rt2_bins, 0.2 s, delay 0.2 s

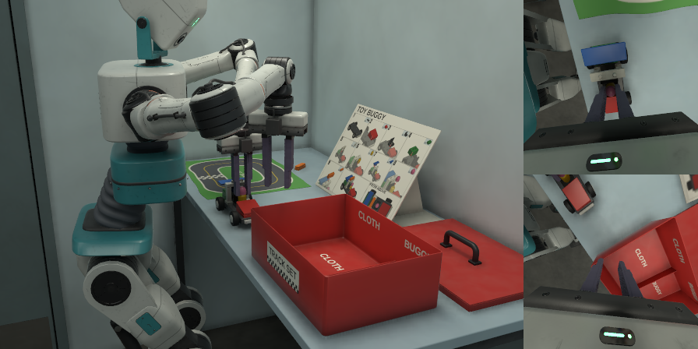R 339 -271 965, 0 0 -100, 88 -48 0, 36. L 294 -18 859, 0 0 -100, 98 19 0, 21. Base. Camera 66 -1469 1375, 18 93 -30, 98 -19 -1

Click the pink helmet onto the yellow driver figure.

0 128 128 128 128 128 128 183 128 128 128 128 128 128 185 128 128 128
